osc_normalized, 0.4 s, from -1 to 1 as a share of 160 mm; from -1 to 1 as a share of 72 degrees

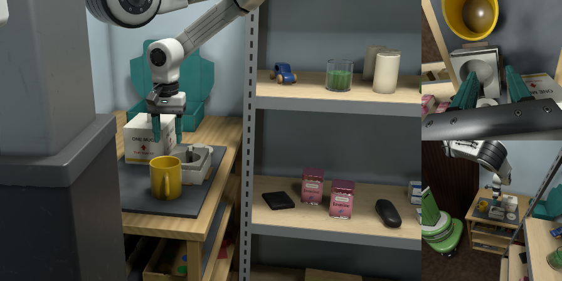R 643 -11 133, 1 0 -100, 2 100 0, 49. Base. Camera -486 -237 552, 93 9 -35, 10 -100 0

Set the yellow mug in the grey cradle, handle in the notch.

[-0.475, -0.048, 0.007, 0.001, 0.005, 0.159, -0.98, 0.000, 0.000, 0.000]
